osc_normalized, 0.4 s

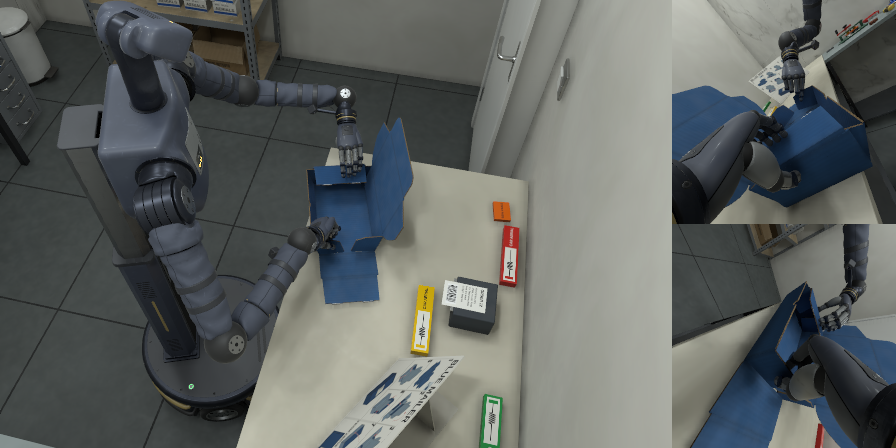R 438 -87 65, 50 -3 -87, 6 100 0, 0, tips 16 41 124, 16 52 125, 7 43 66, -10 40 58, -21 40 53. L 513 169 87, -3 -46 -89, 5 89 -46, 56, tips 15 -11 125, 21 -82 125, 4 -83 125, -12 -83 122, -27 -84 109. Base. Camera 303 -999 1437, 9 58 -81, 99 -15 1

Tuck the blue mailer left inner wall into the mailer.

[0.027, 0.010, -0.023, 0.000, 0.000, 0.000, 0.99, 0.000, 0.000, 0.000, 0.000, 0.000, 0.000, 0.000, 0.007, -0.012, 0.001, 0.004, -0.008, -0.005, 0.011, -0.015, -0.018, -0.014, -0.012, 0.074, -0.016, -0.008, 0.15, 0.000, 0.000, 0.000, 0.000, 0.000, 0.000, -0.005, 0.005, -0.007, 0.000, 0.000, 0.000, 0.000, 0.000, 0.000, 0.000, 0.000, 0.000]
